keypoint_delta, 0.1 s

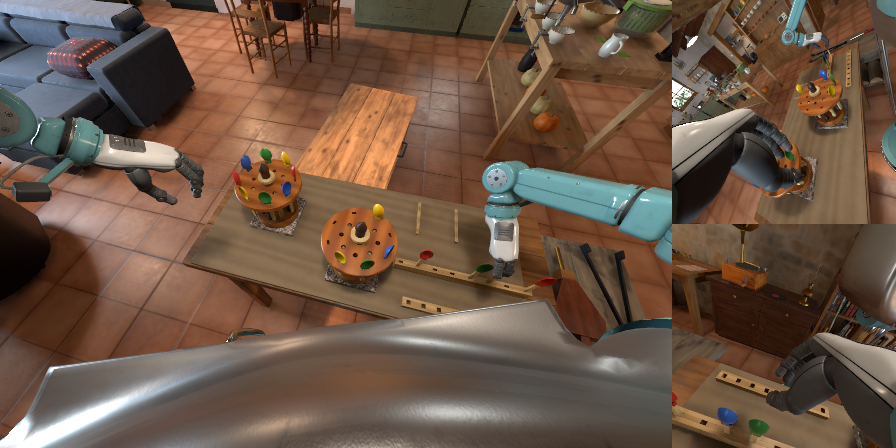R 413 550 219, 38 91 -16, -38 -1 -92, 24, tips 15 27 125, 21 66 126, 5 67 125. L -296 356 286, 0 100 0, -86 0 -50, 28, tips 15 -25 125, 22 -68 126, 4 -68 125. Base. Camera 782, 0 85 52, 100 0 0

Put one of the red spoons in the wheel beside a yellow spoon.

R549515495507497509507498500t500499500i500500500m500500500 L500500500496500498504500502t500501500i500501500m500500500
